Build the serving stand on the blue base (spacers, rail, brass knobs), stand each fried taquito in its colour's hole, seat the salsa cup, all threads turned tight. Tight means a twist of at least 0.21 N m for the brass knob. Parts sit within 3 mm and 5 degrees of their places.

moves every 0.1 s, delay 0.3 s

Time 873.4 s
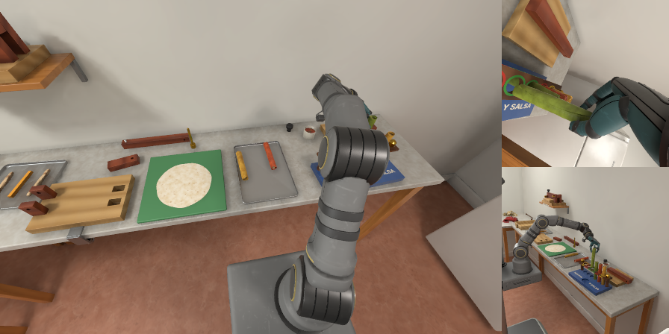C550 R596601378567558454553505584011t513523605i513555606m506537557e540558300 E490550

R501539500
R501537500
R500528500
R500520500
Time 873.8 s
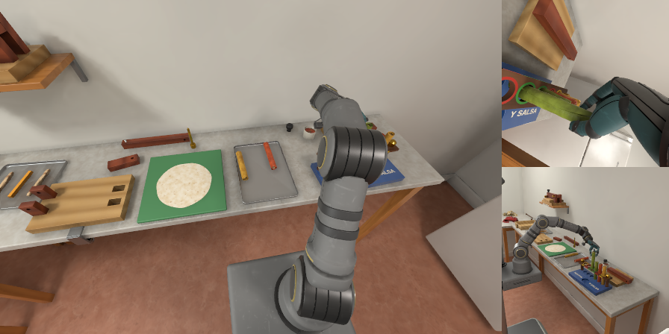C550 R596610378567559456553502584011t513523605i513555606m506537557e540558301 E490550

R500515500
R500513500
R500510500
R500507500
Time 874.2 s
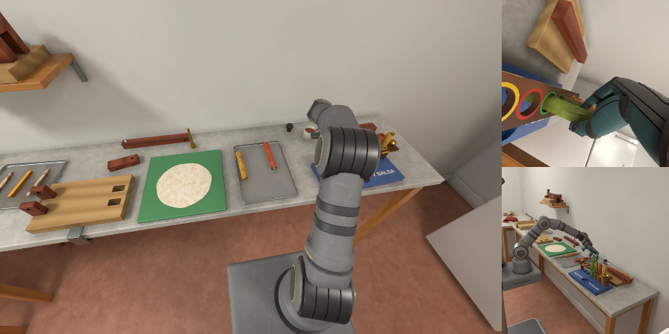C550 R596620378567559456554502584011t513523605i513555606m506537557e540560304 E490550

hold
Rt500504499i500496499
Rt500501500i500499500
Rt500499500i500501500
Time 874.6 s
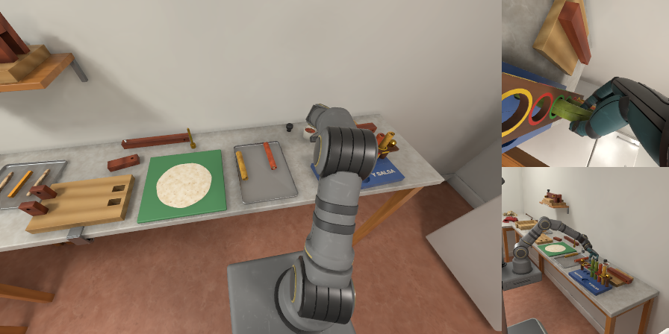C550 R596624378567559456553502584011t513523605i513555606m506537557e540561305 E490550

Rt501499500
Rt501498500i501502500
Rt501498500i500502500
Rt500495500i500505500m500500501
Rt500497500m500499503
Rm500499504
hold
Rm500500502
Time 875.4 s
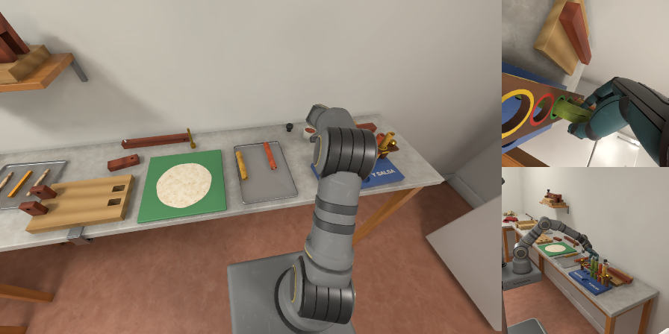C550 R596624378567559456553502584018t513518605i513560606m506537558e540561305 E490550

hold
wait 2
R500495500
R500489500
R500478500
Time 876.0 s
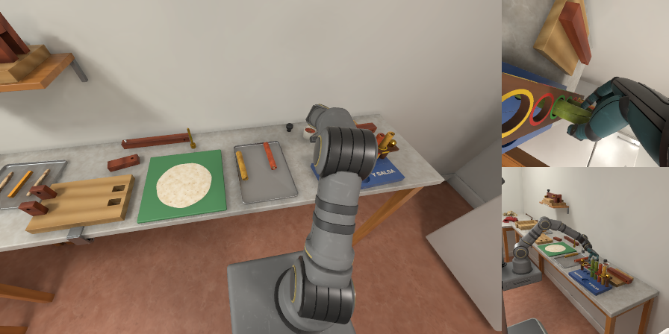C550 R596624378567559456553502584019t513517605i513562606m506536562e540561305 E490550

R499470500501499501500t500501500i500499500
R496467500502495503500
R491472499503492505500
R487480498504487508500
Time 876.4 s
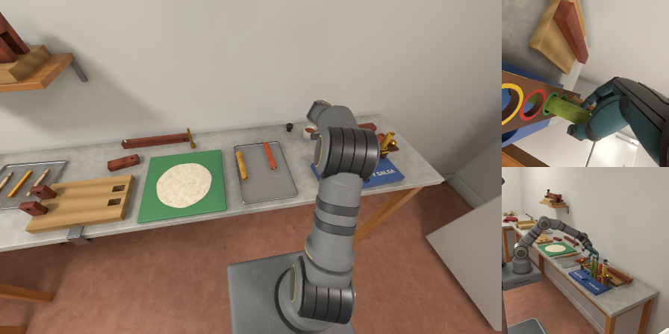C550 R596619378567559456553502585019t513517605i513562606m506536562e539560304 E490550

R483488498505484510500
R482494497505482512500
R480499497505482512500
R480503497504481512500
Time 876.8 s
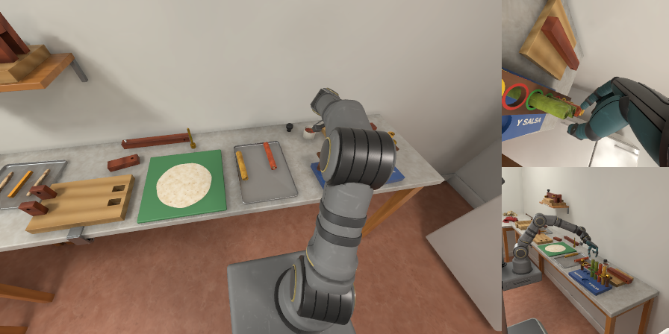C550 R593610378567566466543502590018t513518605i513561606m506536562e539555296 E490550

R480505498503481512500
R481506498502481512500
R481506498501481512500
R480506498500480512500
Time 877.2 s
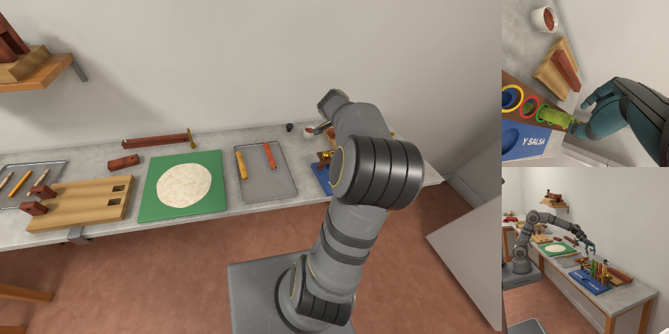C550 R586610377563576486521501598018t513518605i513561606m506536562e539550286 E490550

R479506498500479511500
R479506499500479510500
R479507499499479509500
R479507499499479508500
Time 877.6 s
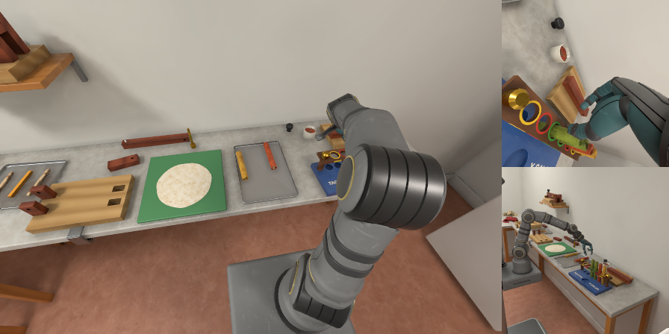C550 R578612377553585501496502600018t513518605i513561606m506536562e539547279 E490550

R478507499498478507500
R477506499499477505500
R476506499499477504500
R476507499499477503500
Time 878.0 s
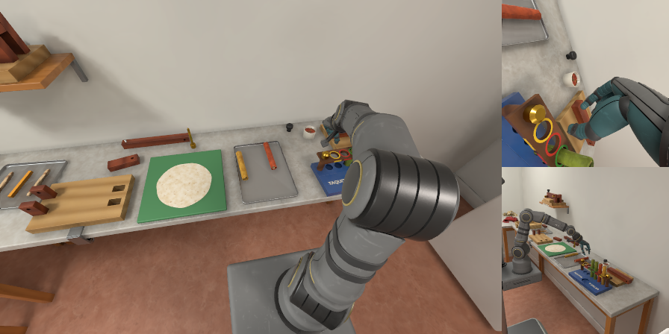C550 R570615377542590512471501596018t513518605i513561606m506536562e539547276 E490550

R476508499499477503500
R477509499499477502500
R477510499500477501500
R477510499501477500500
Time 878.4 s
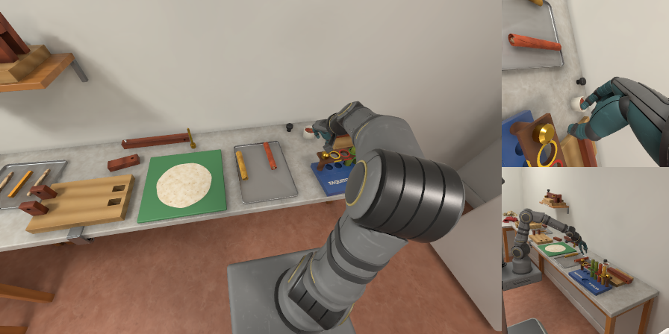C550 R561617376533592521445501584018t513518605i513561606m506536562e540547276 E490550

R477510499501477499500
R477509499502477498500
R477509499503477498500
R477509498504478498500
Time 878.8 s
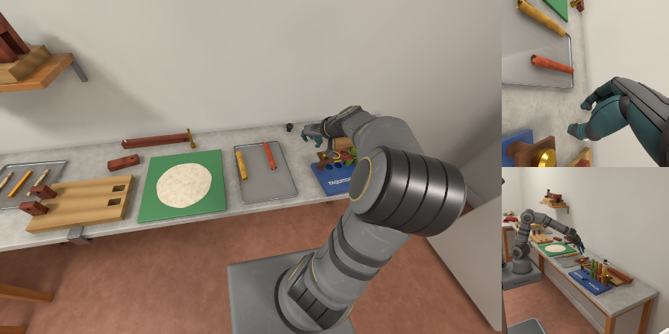C550 R552621376525592530424500565018t513518605i513561606m506536562e542548277 E490550

R478510498504478499500
R478510498505478498500
R478510499505478499500
R478509499506478499500
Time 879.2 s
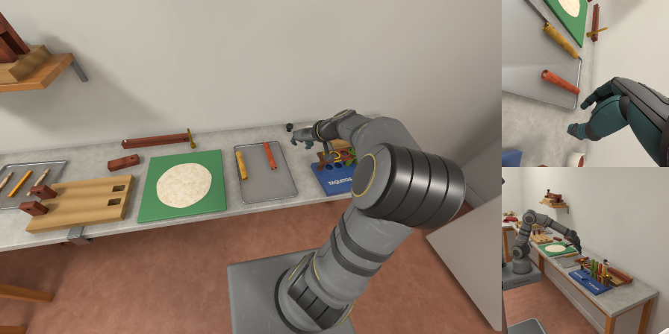C550 R544624376518590539409500541018t513518605i513561606m506536562e544548279 E490550

R478510499506478499500
R478513499506478500500
R479517499506478500500e517510514
R480522499506480501500
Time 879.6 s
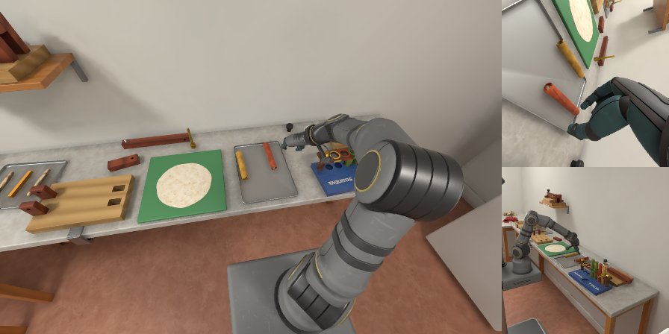C550 R535628375507587549401500514018t513518605i513561606m506536562e547550282 E490550

R483525499505482501500
R487523499504486501500
R491517500503491500500
hold
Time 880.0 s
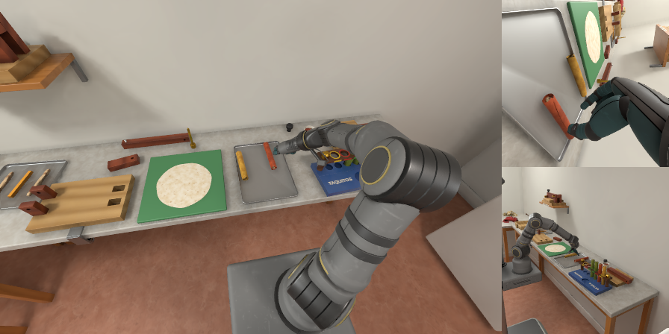C550 R527634375493583555401500488018t513518605i513561606m506536562e552553287 E490550

R498503500500498500500
hold
hold
hold
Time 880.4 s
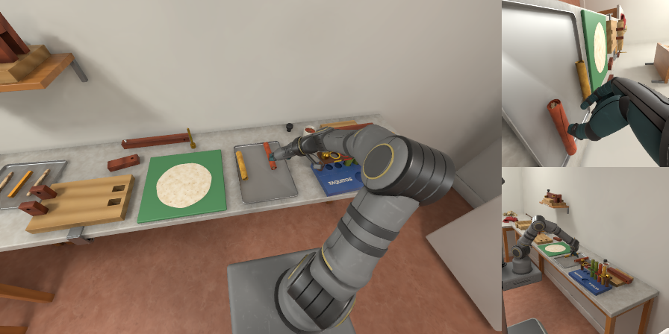C550 R524640375487581557403500477018t513518605i513561606m506536562e556557291 E490550

R496506502501503500500
R492512504501505500500
R491520507
R494523510
R498523510500501500500
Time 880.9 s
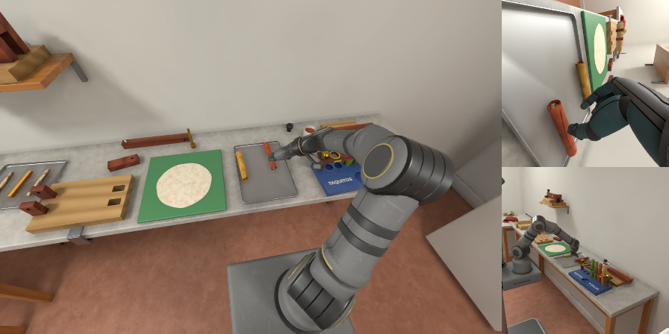C550 R524640375487581557403500477018t513518605i513561606m506536562e556557292 E490550

R499519509
R500514506
R500509504
hold
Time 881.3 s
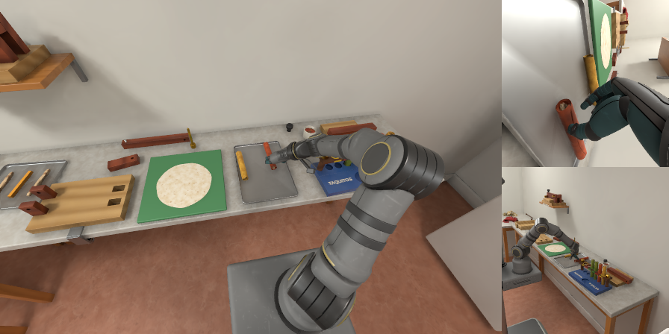C550 R521648378489581558402500481018t513518605i513561606m506536562e559561297 E490550

hold
hold
Rt500507500i500493500
hold
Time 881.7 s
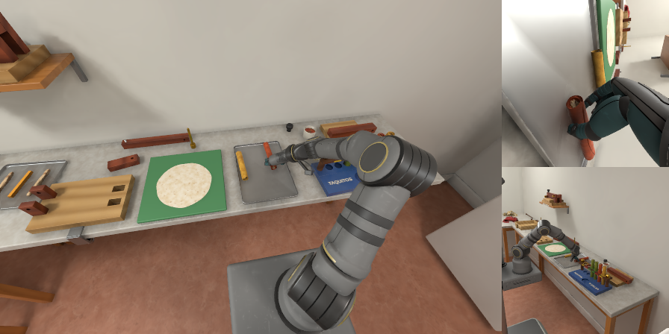C550 R521652380489581558402500481018t513518605i513561606m506536562e560564299 E490550

Rt500506499i500493499
Rt500502499i500497499
Rt500505498i501493498m500500499
Rm500500498
R500498500t500506499m500500497
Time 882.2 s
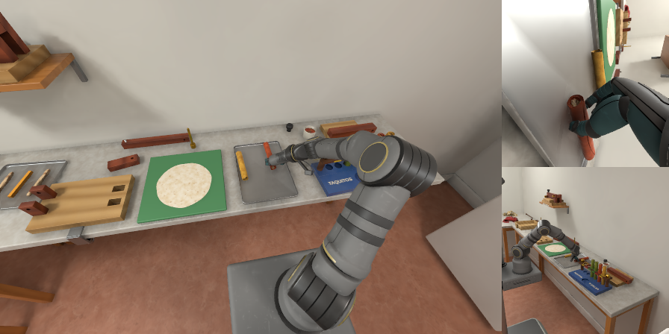C550 R521652380489581558402500481011t513522605i513556606m506536562e560564299 E490550

R500495500i500495499
R500488500m500500497
R500479501
R500470502
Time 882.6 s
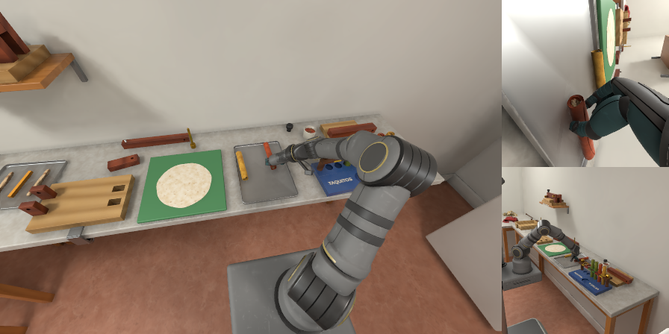C550 R521652379489581558402500481011t513523604i513555605m506536560e560563299 E490550

R499461503
R499455504
R499451505
R499452506
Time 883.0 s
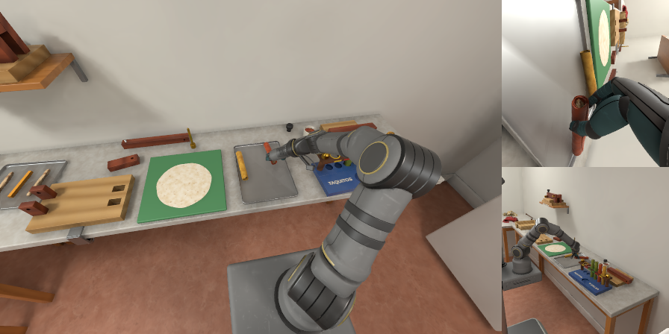C550 R521644380489581558402500481010t513523605i512555605m506536557e558560297 E490550

R499456505
R499466504
R500476503500500500500
R500486502
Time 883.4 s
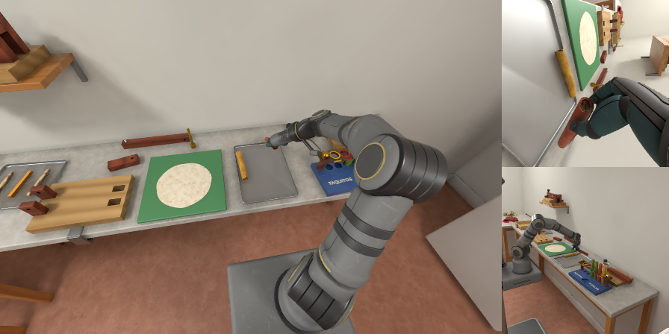C550 R521627381489581558402500481010t513523605i512555605m506536557e552555291 E490550

hold
hold
hold
R502498500499502500500
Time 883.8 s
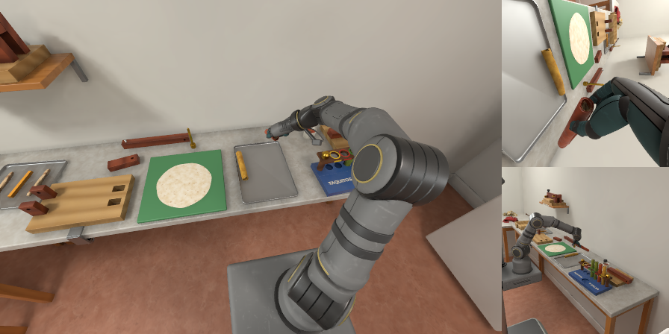C550 R520618382489581558402500481010t513523605i512555605m506536557e550553289 E490550

R504497500498506500500
R506494500497511500500
R508492500496516500500
R509490500494519500500
R510489499494521500500
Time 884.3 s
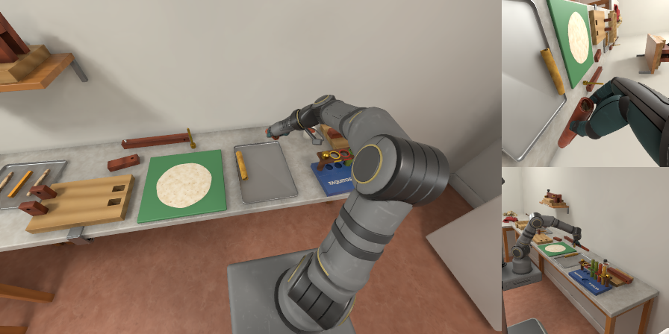C550 R521618382491582557401500484010t513523605i512555605m506536557e549553288 E490550

R511489500494522500500
R511489500494522501500
R511489500494522502500
R512489500494522502500
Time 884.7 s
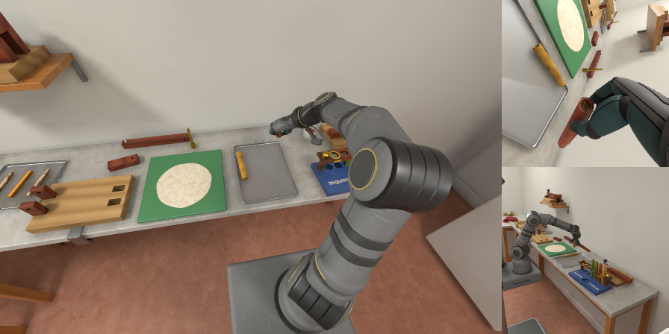C550 R524615382503585552400500505010t513523605i512555605m506536557e546550284 E490550

R511490500494522502500
R512490500494522502500
R511490500494521503500
R512489500495521503500
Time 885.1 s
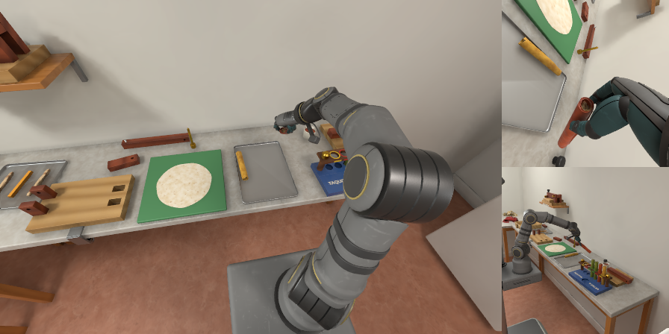C550 R529611382514589543405499533010t513523605i512555606m506536557e541548280 E490550

R512490500495522504500
R512490501495522504500
R513490500495522505500
R512490500496522505500
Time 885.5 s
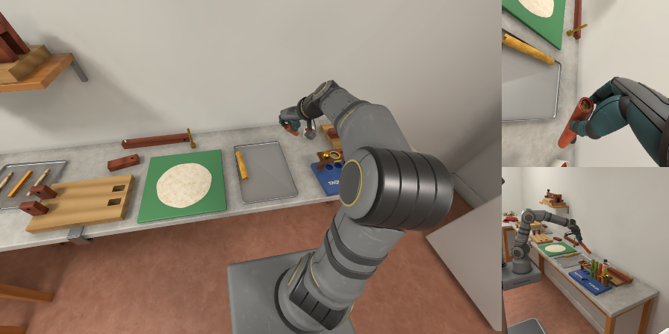C550 R533608381522592532418500557010t513523605i512555606m506536557e539547278 E490550

R513490500496522505500
R512490500497522505500
R513490500497522505500
R513490500497522505500
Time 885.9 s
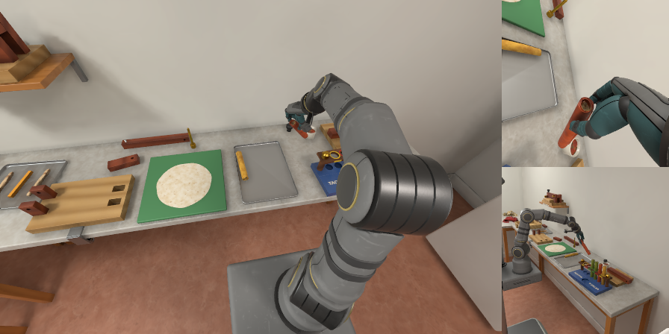C550 R538604381523595520436500577010t513523605i512555606m506536557e538547276 E490550

R513490500498521506500
R513490500498522506500
R513490500499522506500
R513490500499522506500
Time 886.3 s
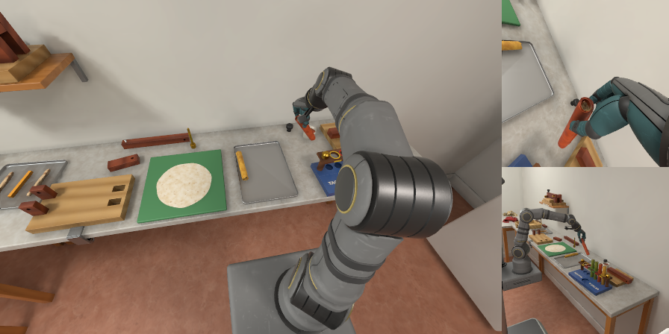C550 R542601380521597510459500591010t513523605i512555606m506536557e537547275 E490550

R513490500499522507500
R513490499500522507500
R514490499500522506500
R514491499501521506500
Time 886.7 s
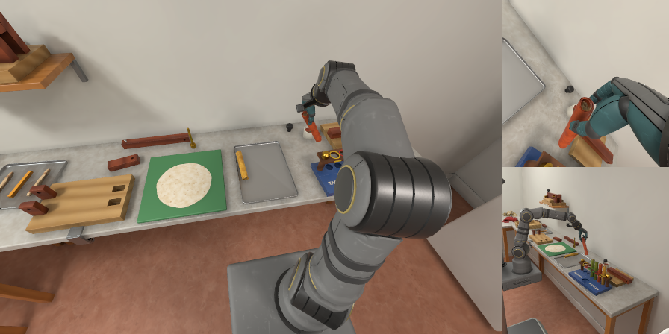C550 R547597380515599503486499599010t513523605i512555606m506536557e537547275 E490550

R513492499501521506500
R513493499502522506500
R513494499502522506500
R513495499502522506500t499505499i501494499
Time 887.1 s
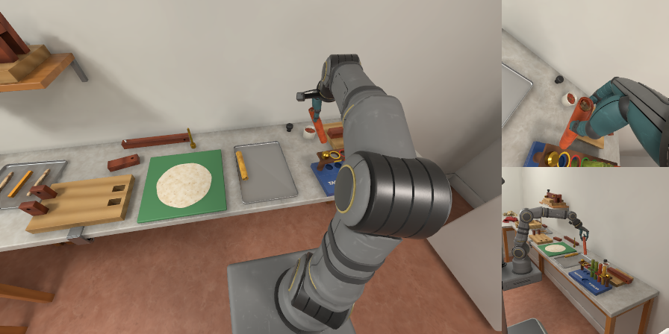C550 R551594379507600500513499599010t513523605i512555606m506536557e537547275 E490550

R513496498502521506500
R513497498503522505500
R513498498504522505500
R513499499504522505500
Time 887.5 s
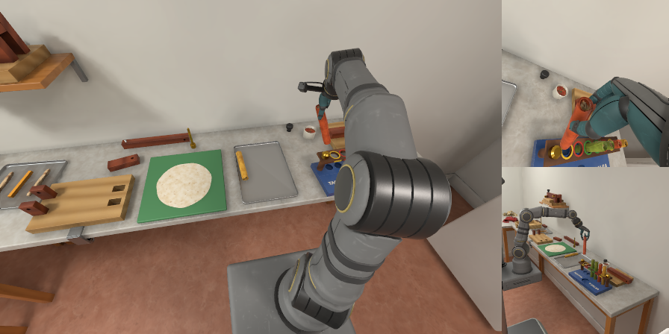C550 R555592379500600501539499592010t513523605i512555606m506536557e537547275 E490550

R513499499504521505500
R513499498504521504500
R513499498505522504500
R512499498505522504500
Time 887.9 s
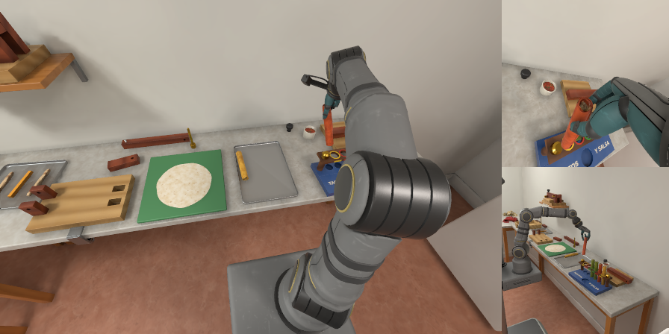C550 R560591378494600507563499578010t512523605i513555606m506536557e537547275 E490550

R512500498505522503500
R513500498505522503500
R513500498506522502500
R512500498506522502500
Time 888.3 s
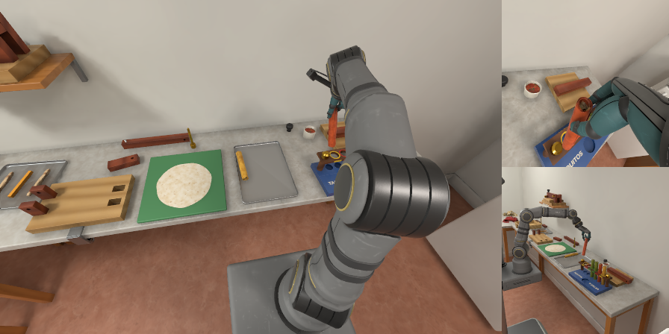C550 R564590378491599515581499558010t512523605i513555606m506536557e537547276 E490550

R511501498506521501500
R511502498506521501500
R512503498507522501500t502505499
R512503498507522501500
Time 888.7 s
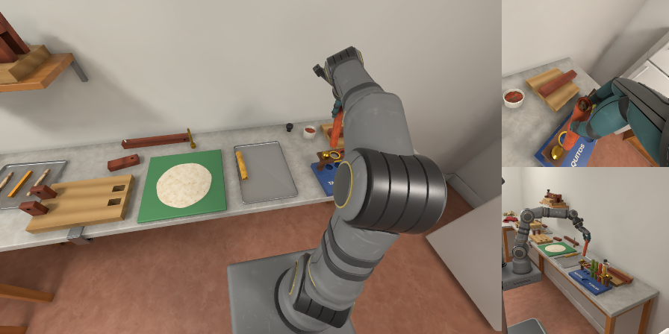C550 R569591377493597524594499534010t512523605i513555606m506536557e537547277 E490550

R512504498506522500500
R511504498506521500500
R511505499506522499500
R511505498507522499500
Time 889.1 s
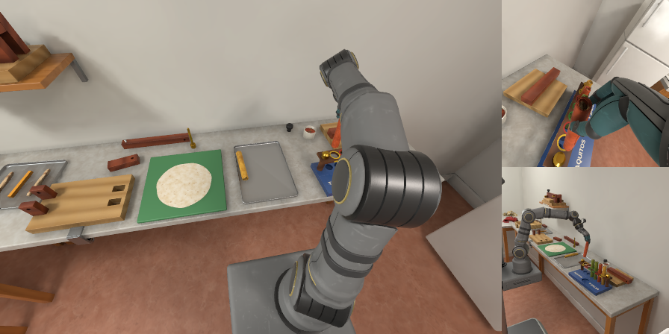C550 R573591376499594533600499507011t513523605i513555606m506536557e537547279 E490550

R511506499506522498500
R511506499506521498500
R511507499506522497500
R510506499506521497500
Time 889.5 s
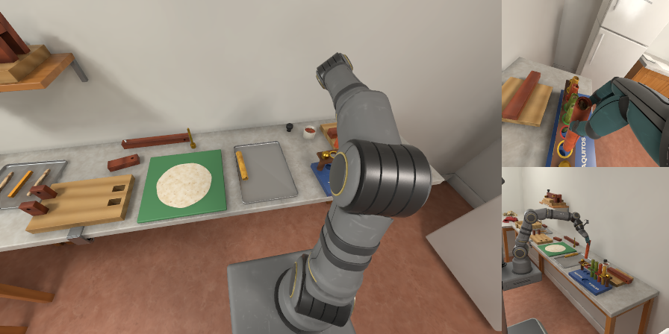C550 R578593376509592539598499480011t513523605i513555606m506536557e538549283 E490550

R510505499505520497500
R508505499504517498500
R506504499503513498500
R505502499502508498500
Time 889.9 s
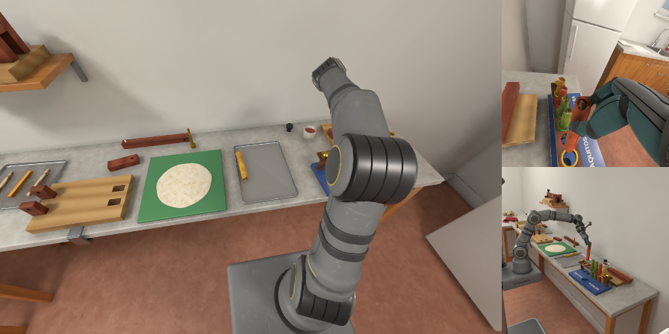C550 R582595375523588542589499454011t513523605i513555606m506536557e538551288 E490550

R503501500501504499500
hold
hold
hold
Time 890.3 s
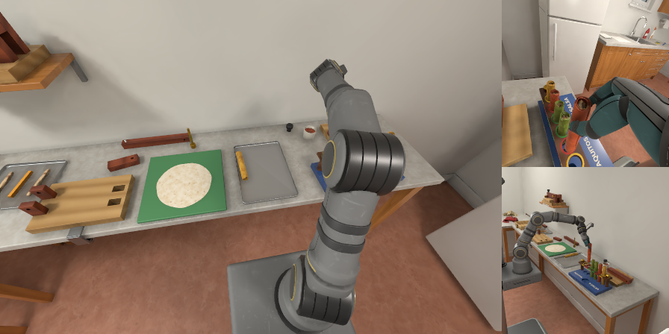C550 R585597375533585541579499439011t513523605i513555606m506536557e538553292 E490550

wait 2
R501502500
R503505500500500499500
R505509499499500498500
R506512499499500497500e504501501
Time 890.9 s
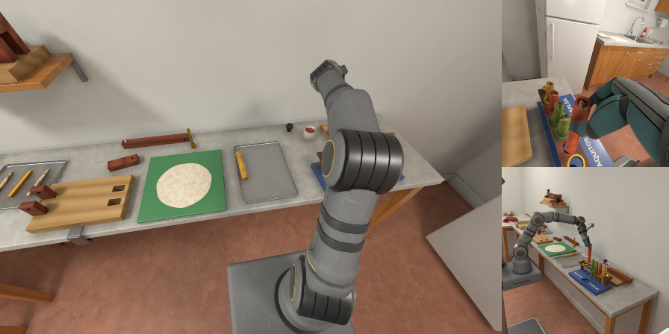C550 R585597375533585541579499438011t513523605i513555606m506536557e538553293 E490550

R504510500
hold
hold
hold
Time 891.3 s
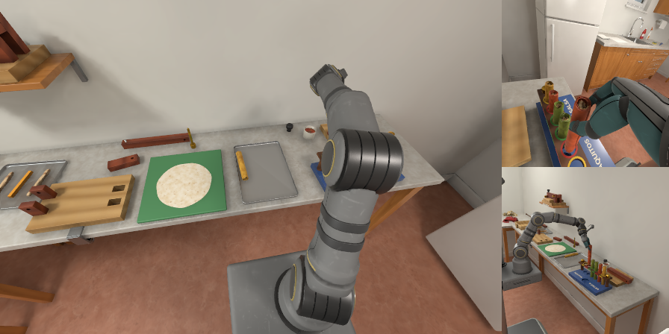C550 R586600375535585540579497438011t513523605i513555606m506536557e539553293 E490550

R500505500500500501500
R501512500499500502500
R501525499
R501535500
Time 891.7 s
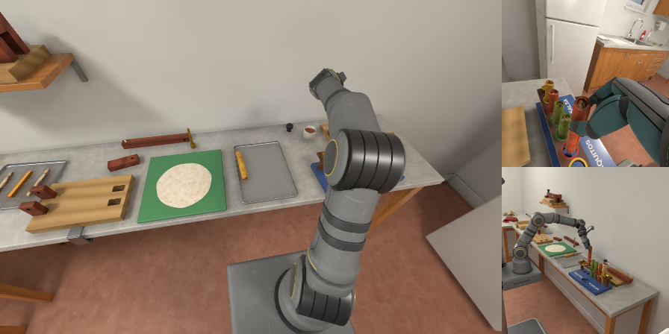C550 R587601375536585540579496438011t513523605i513555606m506536557e540553294 E490550

R500538500
R500535500
R500526500
R500519500t500505499m500501499
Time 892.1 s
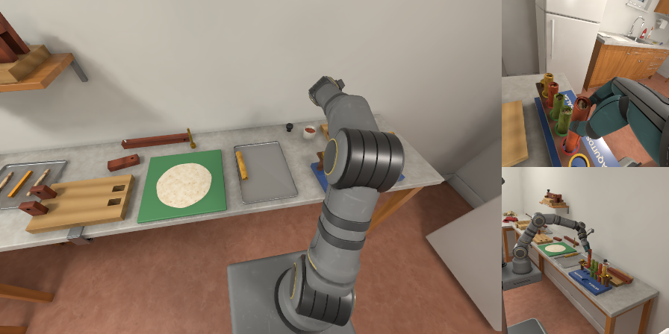C550 R587609375534585539579497438011t513523605i513555606m506536557e540554295 E490550

R500514500
R500512500
R500510500
R500506500
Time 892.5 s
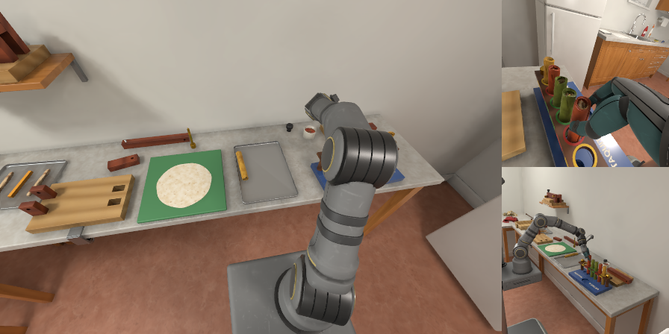C550 R587619375534585539579497438011t513523605i513555606m506537557e540556297 E490550

R500503500
Rt500504499i501496499
Rt500501500i500499500
Rt500499500i500501500
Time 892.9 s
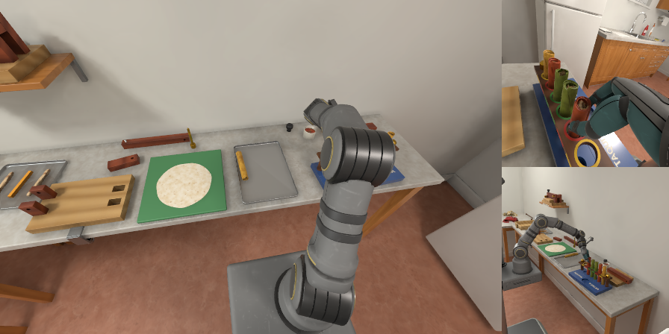C550 R587623375534585539579497438011t513523605i513555606m506537556e540557298 E490550

Rt500499500i500501500
Rt500498500i500502500
Rt500497500i500502500
Rt500495500i500506500m500500501
